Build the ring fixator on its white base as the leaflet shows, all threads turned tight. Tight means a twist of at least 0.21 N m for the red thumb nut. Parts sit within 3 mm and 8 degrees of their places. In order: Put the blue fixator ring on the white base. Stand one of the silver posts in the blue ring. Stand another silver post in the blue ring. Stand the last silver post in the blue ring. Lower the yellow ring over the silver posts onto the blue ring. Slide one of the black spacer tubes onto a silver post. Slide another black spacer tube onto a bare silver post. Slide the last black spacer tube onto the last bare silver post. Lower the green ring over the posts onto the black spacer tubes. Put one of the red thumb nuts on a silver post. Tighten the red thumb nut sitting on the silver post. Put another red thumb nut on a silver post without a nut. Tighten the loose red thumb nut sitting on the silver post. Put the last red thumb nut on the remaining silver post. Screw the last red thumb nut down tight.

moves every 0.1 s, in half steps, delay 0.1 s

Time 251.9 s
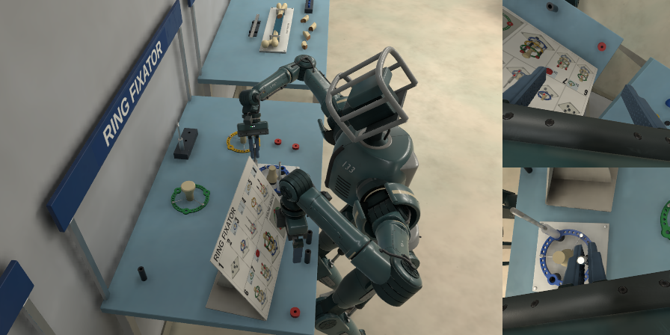C544 R496774549507582442401500488007e546731634 L520737428500600500512500401110e572708380

R500530500
R500520500
R500510500
hold
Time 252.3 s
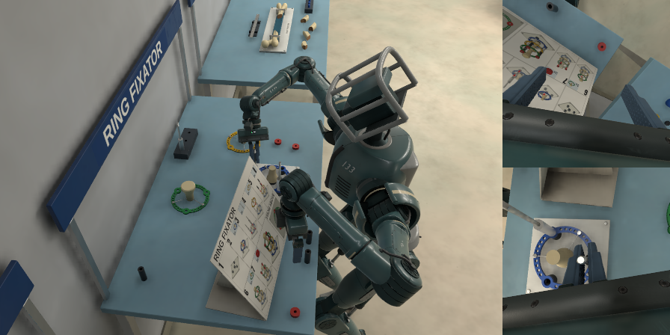C544 R496779549507581442401500488007e546732634 L521737428500600500512500401110e572708380

R500506500502500499500
hold
hold
R501506502502500499519
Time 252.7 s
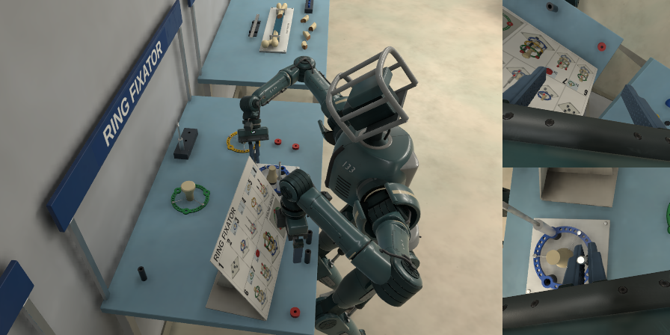C544 R496779549507582443401500489007e546732634 L521737428500600500512500401110e572708380

hold
R500504500500500500500
hold
R500496500
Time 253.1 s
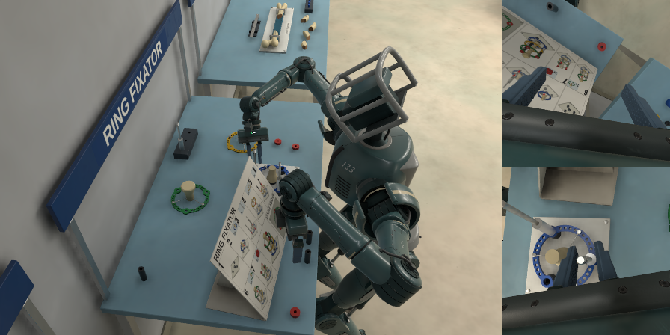C544 R496780550507582443401500488026e546732634 L520737428500600500512500401110e572708380

R500484500e499490498
R500466500e502486499
R500438500e502484499
R497412499500504500500e498482496
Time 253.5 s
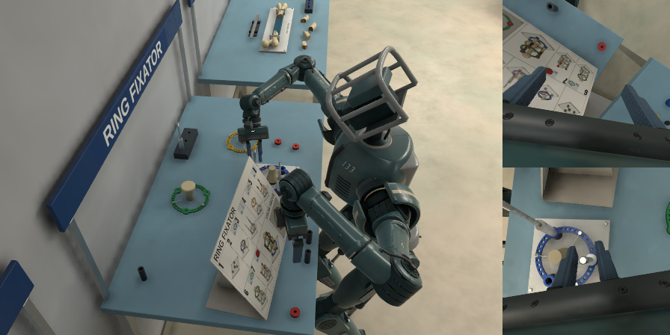C544 R496773550507582443401500489026e546730634 L520737428500600500512500401110e572708380

R490398502500524500500e509480501
R481396506500542500500
R469408515500548500500
R455424523500548500506
